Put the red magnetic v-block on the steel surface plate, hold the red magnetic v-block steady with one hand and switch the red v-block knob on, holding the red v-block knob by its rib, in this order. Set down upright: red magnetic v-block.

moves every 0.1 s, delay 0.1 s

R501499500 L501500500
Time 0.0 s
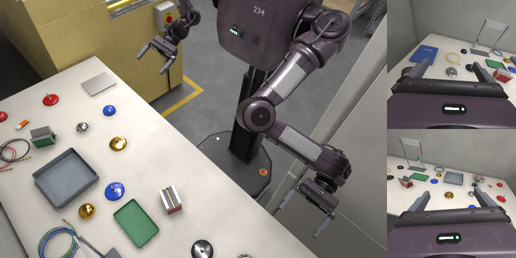C553 R457683468443528423418480554110e465602544 L583701312434526429425488565110e548642369

R502499498501499500500 L500500499
R503500495502498500500 L499500497502499500500
R504501488504496499500 L496501494505498499500
R505501481506494498500e503487501 L492502491509496497500
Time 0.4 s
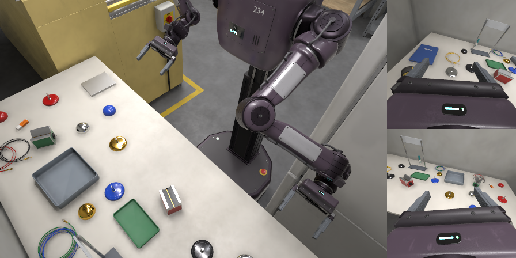C553 R457683465446531422416479550110e466600545 L582701311435529429424486564110e547640369

R507501473508492497500e502486499 L489502486513494497500
R509502465508491497500 L486503483515493496500
R509501459508491498500 L484503481516493496500
R510501455508492498500 L484503481516493496500
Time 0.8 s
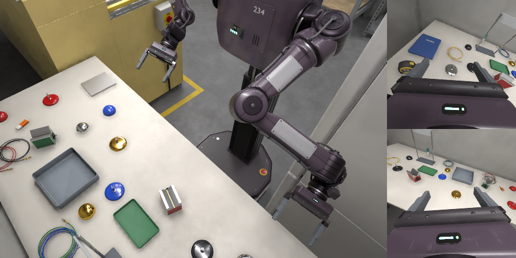C553 R460684450457542420410477537110e466597545 L576703303444547432418478552110e541633372

R508500465507494498500e491507492 L488502486512494497500
R505499481504496499500e487499488 L494501492507497498500
R504500492502498499500e487497487 L499500497504499499500
R504500493501498499500e490500488 L500500499502499499500
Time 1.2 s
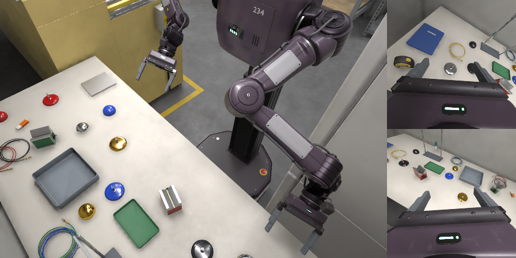C553 R462684439463549421407476529110e461598540 L572704299450558436414475544110e538628372

R502499493e490500489 L499499498502499500500
R502499493501499500500e491500490 L498500497502499500500
R503499492501499500500e491500491 L498501497502499499500
R503499492501498500500e494501491 L499500497502499499500
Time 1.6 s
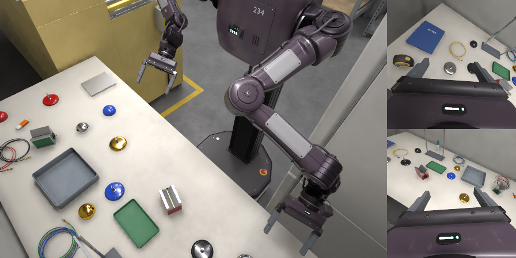C553 R463684436465550421407476527110e457598536 L570704298451560436413474542110e538625372

R503500493e495501496 L499500498503499500500
R503499493501499500500e496501497 L498500498503499500500
R503500494501499499500e498501498 L499500498502499499500
R503500494501499499500e499501500 L499500497502499499500
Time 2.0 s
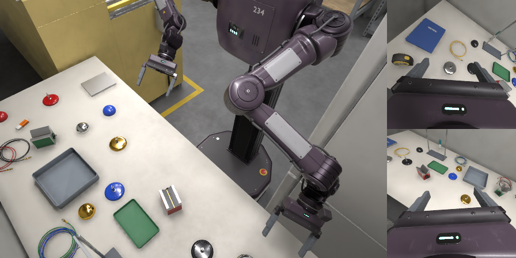C553 R464685433467552421406477525110e455599534 L569704297453563438412473540110e537624372

R502499493501498500500e500501499 L499499497503499500500e500492495
R505502483503497499500e502512504 L494500495505497499500e500482494
R509507468506494498500 L486503490511495497500e498471492
R509512458507492498500 L480504489515494496500e499467492
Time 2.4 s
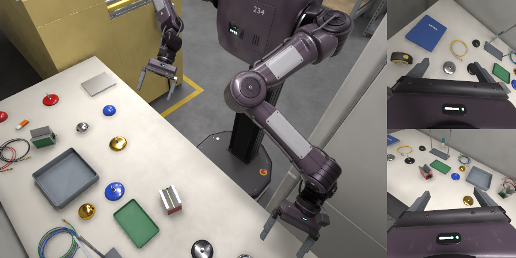C553 R466686424472556422404477518110e457606536 L566705294457570443410472533110e537617369

R508516456508492498500 L477504492515493496500e498471498
R509520456508492498500 L476505499515493496500
R510523455508492497500 L476505506516493496500
R511526454509491497500 L477506512516493496500
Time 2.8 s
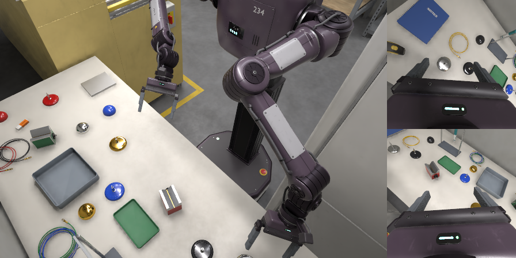C553 R469695404482566427402479505110e465642532 L555707293467584457406471516110e535608370

R512527453509491497500 L478506517516493496500
R512527454508491497500 L481506520516493496500
R512527455508491498500 L482506522516493496500
R511526455508491498500 L482506524515493496500
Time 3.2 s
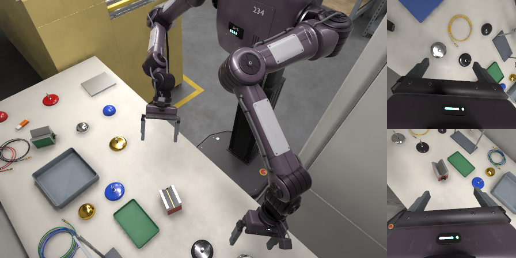C553 R473708383494575434402483489110e467661506 L546710301476594476403475499110e533605374

R511526455508492497500 L482505524515493496500
R510526456508492497500 L482504523516493496500
R510526458508491498500 L482504523516493496500
R509525463508492498500 L482504523516493496500
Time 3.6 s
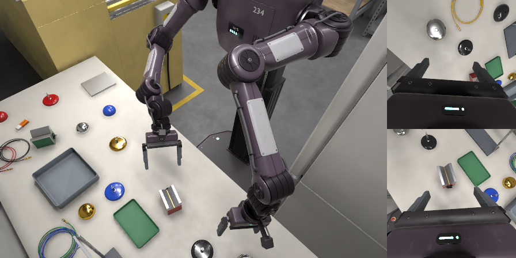C553 R477718365504582443404488476110e469665486 L538712310483598494403482485110e533603374

R507525470508492497500e510494446 L483504522516493497500
R505522479508492498500e510491452 L485503520516493497500
R505518487508492498500 L489502517516494496500
R503513493507493498500 L492501514513495497500
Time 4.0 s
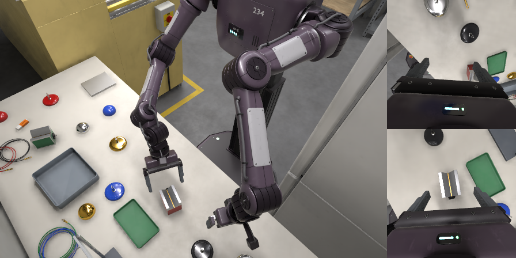C553 R480729353514588455407495463110e473662463 L530714318488598516404493471110e536604370

R501508499505495499500 L495500510509496498500
R501503502502497499500 L497499506505497499500
hold
L500499503501500500500
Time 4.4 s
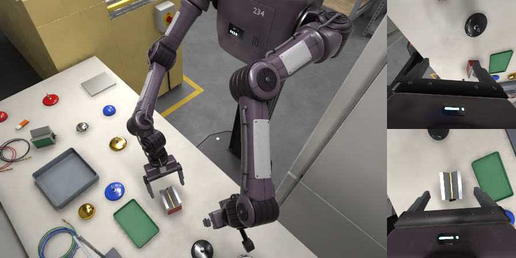C553 R481733352519590462410500456110e474659454 L528715321490596527406500466110e540606364

hold
hold
hold
L501499501
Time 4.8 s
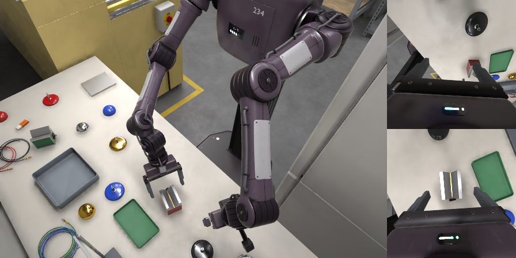C553 R481733352519590461410500456110e474658454 L528715321490595528406500466110e541606363

hold
R500498502 L501498503
L501498503
R501499502 L501498502
hold
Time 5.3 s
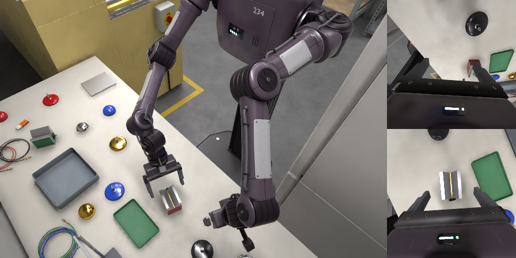C553 R481732352519590461410500456110e474659454 L529714322490595528406500466110e540606364

R500499502
R500499502
R501503500
R502508499501500500464
R504516496
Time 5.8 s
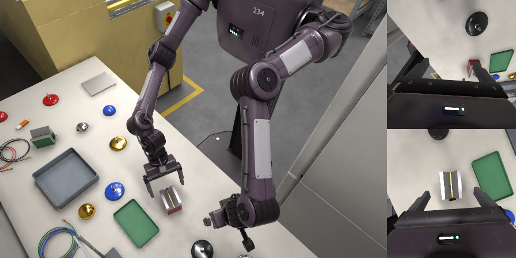C553 R481734352519590462410500457110e475658453 L529714322490595528406500466110e540606364

R506523492
R507527491e513489474
R507526490e515484469
R503519493e516485471
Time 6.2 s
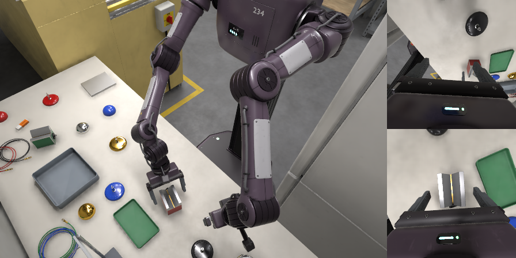C553 R484745348519591463410501456093e480654443 L529714322490595528406500466110e540606364

R502510497e515488479
R501503500e509493487
Re505496493
hold
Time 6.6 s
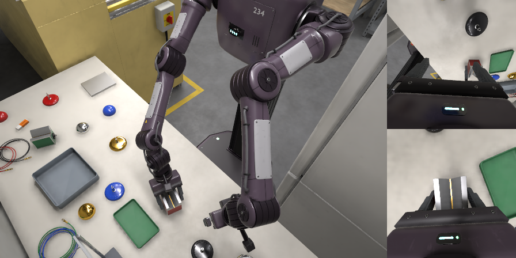C553 R484750345519591462410500456074e484652438 L529714322490595528406500466110e540606364

R501498503500500500460
R501498503500500500460
R501498502500500501460
hold
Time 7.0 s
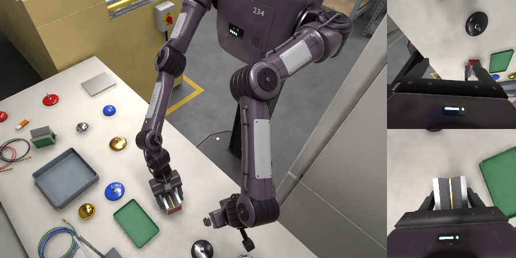C553 R484749345518591462410500456074e484652438 L529714322490595528406500466110e540606364

hold
R501498503500500500460
R501498503500500500490
R501498503500500500490
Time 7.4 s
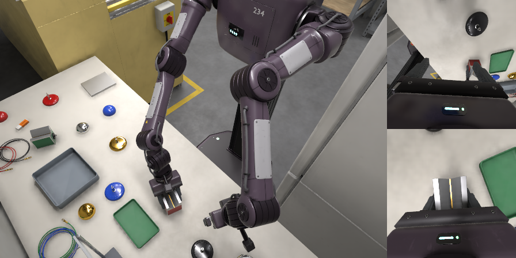C553 R484750345518591463410500456060e484652438 L529714322490595528406500466110e540606364

R501498503500500500490
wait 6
R501497505
hold
hold
hold
R501493504
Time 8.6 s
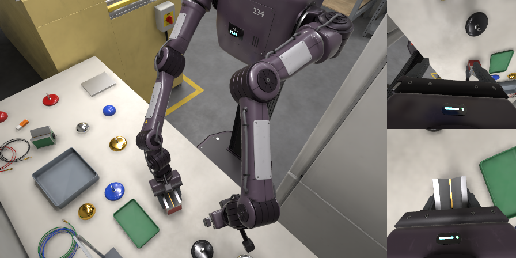C553 R484750345518591463410500456060e483653439 L529714321490595528406500466110e540606364

R501489504
R501480503
R501469501
R501461498
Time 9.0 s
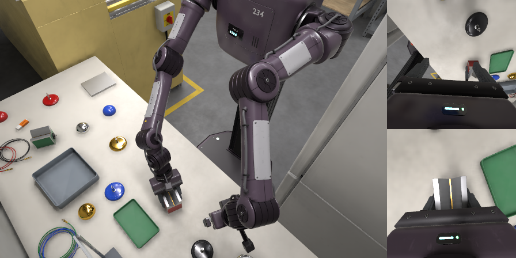C553 R484747347518592464410500457060e479654443 L528715321490595528406500466110e540605364

R502454498
R506459496498502500500
R512468492498503499500
R522480493499503499500
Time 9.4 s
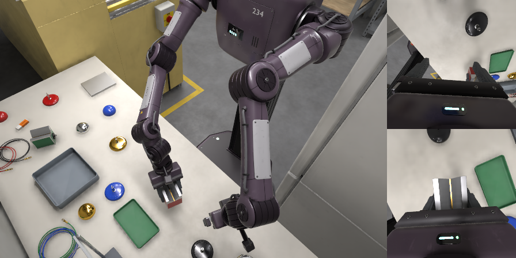C553 R485735346517591463409500458060e475653446 L529714321490595528406500466110e540605364

R529484492499504500500
R531489497499504500500
R528490500499504500500
R520491503499503500500
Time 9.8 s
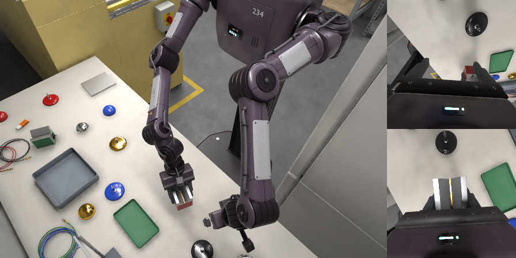C553 R498732343515591462407500464060e479656446 L529714321490595528406500466110e540605364

R513491503499502500500
R504492503
hold
hold
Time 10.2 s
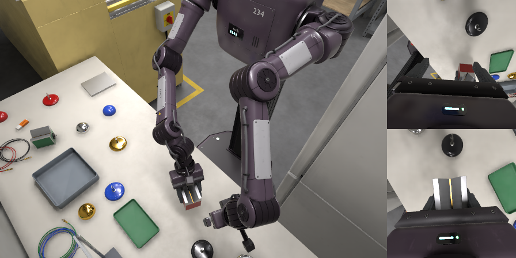C553 R503732343514591461406500466060e480657446 L529714321490595528406500466110e540605364

R500492503
hold
B501498495
B503494487
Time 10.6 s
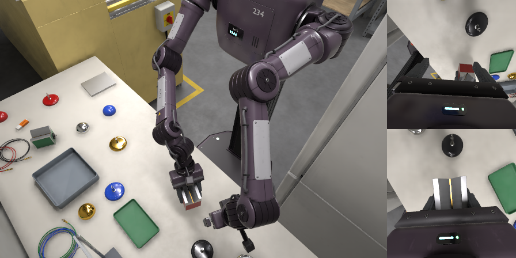C553 R502731343514591461406500467060e480657447 L528714321490595528406500466110e539605364

B506489477
B509484468
B511479460
B512475452
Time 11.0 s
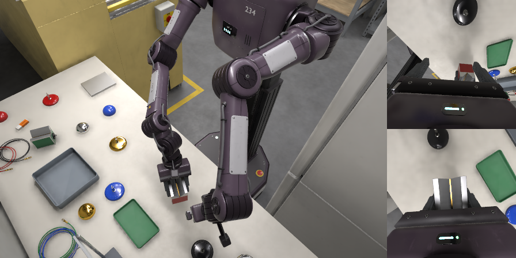C553 R484732352510591460403500476060e471657457 L507715328493595529403500475110e523605369

B513472444
B515469438
B516466433
B517464428
